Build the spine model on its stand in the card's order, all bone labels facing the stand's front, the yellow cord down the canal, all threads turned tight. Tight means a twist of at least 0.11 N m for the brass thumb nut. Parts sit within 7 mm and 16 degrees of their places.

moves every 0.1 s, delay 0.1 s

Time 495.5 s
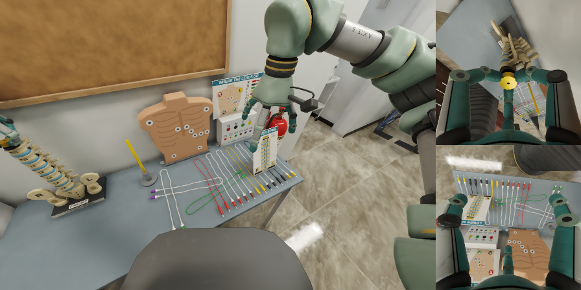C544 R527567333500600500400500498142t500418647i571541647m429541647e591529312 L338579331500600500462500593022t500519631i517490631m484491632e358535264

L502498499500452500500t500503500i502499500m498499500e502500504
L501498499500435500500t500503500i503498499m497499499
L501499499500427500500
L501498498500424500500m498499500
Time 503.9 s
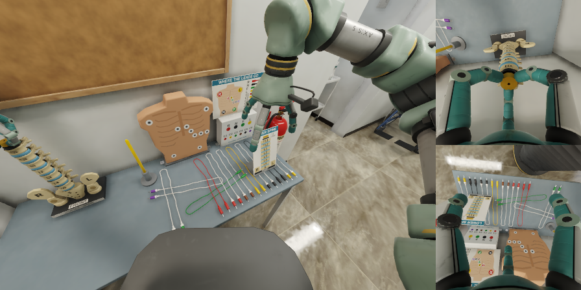C544 R527566333500600500400500498142t500418647i571541647m429541647e590529312 L338579331501600499427500432022t500520631i516491631m483491631e357539266

L501497500500577500500i491505494
L502497500501577500500m509505494
L502498500501576500500t500494497i492504495m508505495
L502498500501577500500
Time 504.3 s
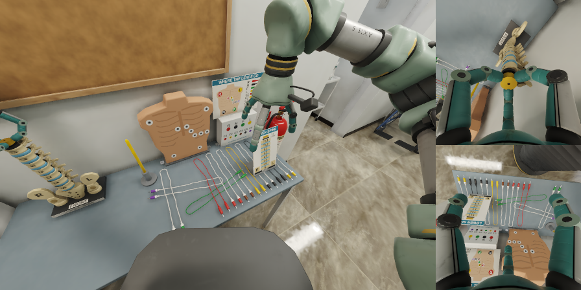C544 R527566333500600500400500498142t500418647i571541647m429541647e590529312 L338579331500600499400500508022t500520631i516491631m484491631e358537265

L502497500500577500500t500495497m507505495
L502497500500573500500i493504495
L502497500500554500500
hold
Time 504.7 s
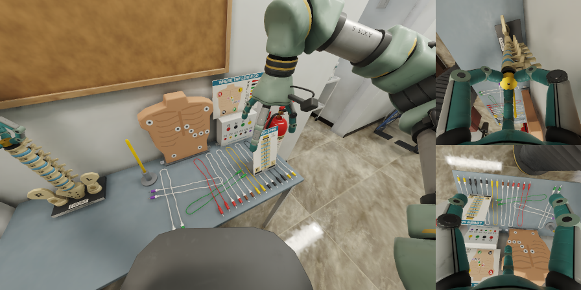C544 R527566333500600500400500498142t500418647i571541647m429541647e591529312 L338579331500600499439500579022t500519631i516491631m483491631e358536265

hold
hold
hold
hold
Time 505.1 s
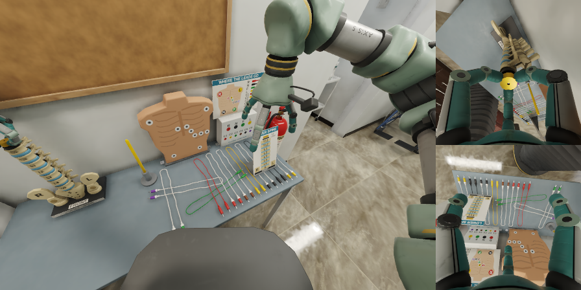C544 R527566333500600500400500498142t500418647i571541647m429541647e591529312 L338579331500600499462500593022t500519631i516491631m483491631e358535265

L503497499501499500500t500498499i496502498m504503498
L503498499501494500500t500501500i499500500m501500500e501496502
L503498500500474500500t500502500i501499500m499499500
L503498499500452500500t500503500i502499500m497499500
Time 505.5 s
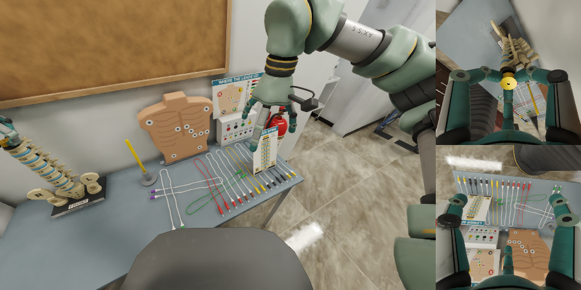C544 R527566333500600500400500498142t500418647i571541647m429541647e591529312 L338579331500600500460500592023t500520631i517491631m483490632e358535264

L502498499500435500500t500503500i502498500m497499500
L502498499500427500500m497499500
L501498499500424500500
L501498498500423500500t500501500i501499500
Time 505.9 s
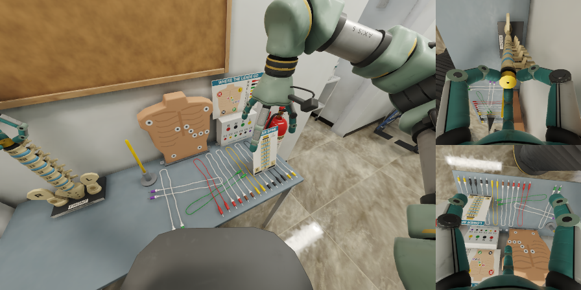C544 R527566333500600500400500499142t500418647i571541647m429541647e590529311 L338579331500600500412500547030t500523631i519489632m480489632e358535264

L501499498500423500500
L501498498500423500500
L501498498499423500500m499499500
L501498498499423500500t500501501i501500501
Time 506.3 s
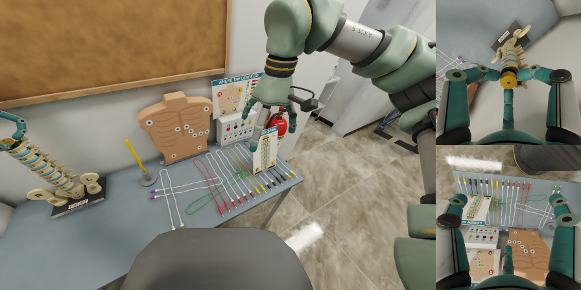C544 R527566333500600500400500498142t500418647i571541647m429541647e590529311 L338579331500600500406500466031t500524631i520488632m480488632e357537265

L501498499500423500500m499499501
L502499499500423500500i501499501
L501499498500423500500
L502498498500424500500
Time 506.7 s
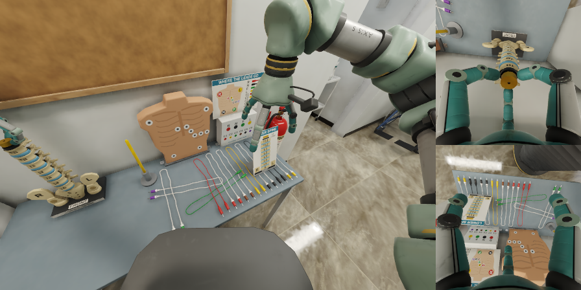C544 R527566333500600500400500498142t500418647i571541647m429541647e590529311 L338579331501600500462500407033t500525632i521488632m478487633e357539265

L501498498500424500500
L502498499500427500500
L501498499500446500500
hold
